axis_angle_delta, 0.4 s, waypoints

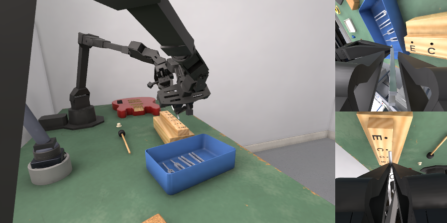R 383 -24 143, 7 73 -68, -100 3 -8, 3. L 380 14 168, 3 -69 -72, 36 69 -63, 20. Camera 152 -547 302, 34 90 -27, 93 -36 -4

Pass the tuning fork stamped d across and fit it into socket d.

right gripper: 0.0
left position: -0.1 -0.2 -0.6; rotation: 0.76 0.57 -0.32 0.4; gripper: 2.0
